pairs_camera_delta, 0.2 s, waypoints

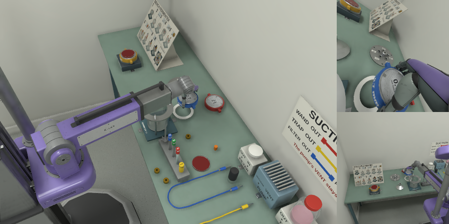R 96 -75 1542, 0 67 75, 28 -72 64, 93, tips 15 -13 121, 22 108 116, 4 109 121, -12 108 118, -28 100 99. Base. Camera 2017, 0 -66 -75

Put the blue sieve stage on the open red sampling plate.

position x=-39 y=-40 z=+27 rotation rx=+0.5 ry=-0.2 rz=-0.2 grip=-2 thumb thumb_x=-1 thumb_y=+20 thumb_z=+3 index index_x=-1 index_y=-10 index_z=+3 middle middle_x=+0 middle_y=-8 middle_z=+1 ring ring_x=+1 ring_y=-4 ring_z=+1 little little_x=+0 little_y=+0 little_z=+0 | base forward=+0 left=+0 turn_left=+0.0
